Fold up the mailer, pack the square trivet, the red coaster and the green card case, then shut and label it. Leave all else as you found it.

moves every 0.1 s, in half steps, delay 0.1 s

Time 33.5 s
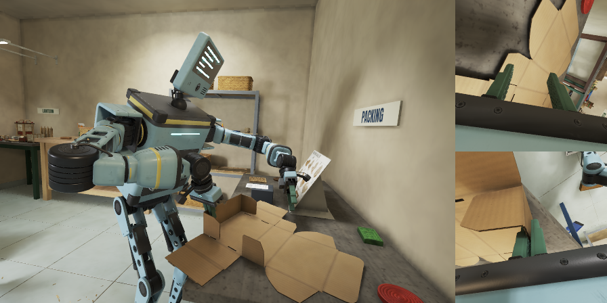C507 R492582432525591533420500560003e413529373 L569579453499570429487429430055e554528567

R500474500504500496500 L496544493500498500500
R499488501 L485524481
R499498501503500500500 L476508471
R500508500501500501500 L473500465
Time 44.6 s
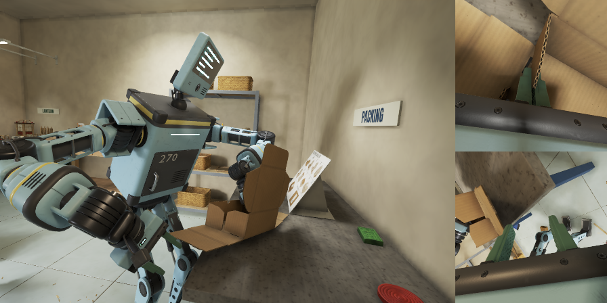C507 R470585372548572551452570446055e375530376 L539593451543584467468480408002e552520532

R522516526501500499500 L501502499496500501500
R523508531 L501504499499500499500
R519502523 L500504497503500494500e496494487
R511500512 L497504497506500492500
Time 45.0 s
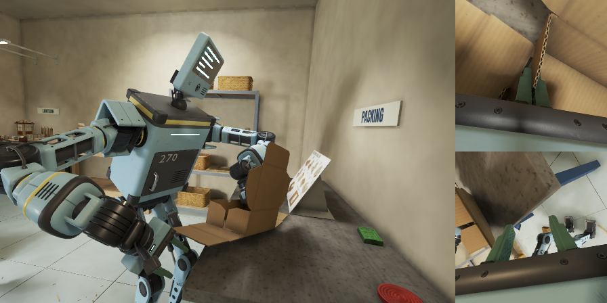C507 R474589378549571552453571447055e377533376 L539593451542584466468478408002e552520533

L497504497509500489500
R501500501 L497504497509500489500
L499504496510500488500
L499504496512500489500
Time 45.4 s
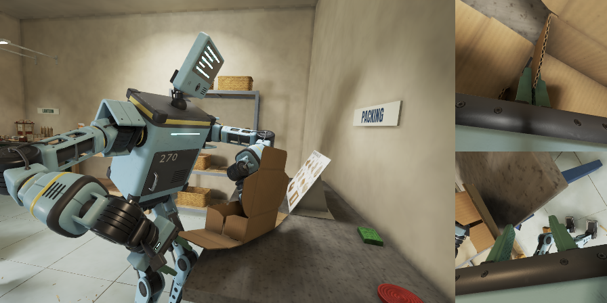C507 R475589379549571551453571447055e378533376 L539593450547584472467487406002e550519527

L499504496509500489500
L499504499506500492500
L500504500503500494500
hold
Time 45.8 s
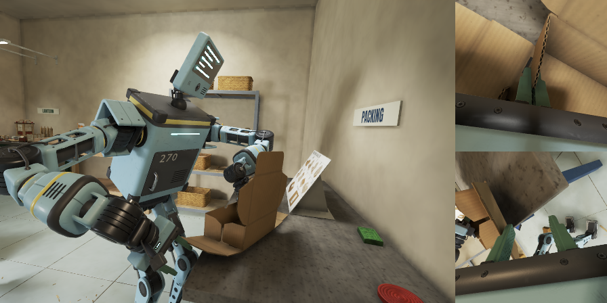C507 R475589379549571551453571447055e378533376 L538593450551583478467496406002e548519522

hold
R507488510
R515476522
R527462535
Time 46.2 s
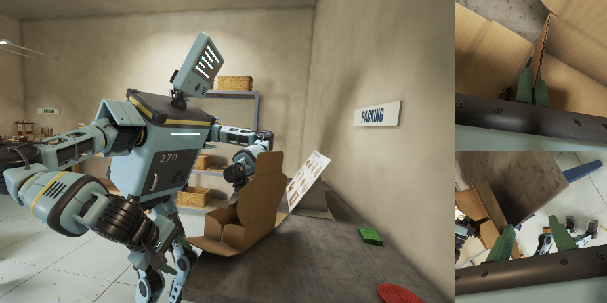C507 R476588380549571551453571447055e378533376 L538593450552583479466497406002e548519522

R535454544
R539452551
R542458554
R544466560
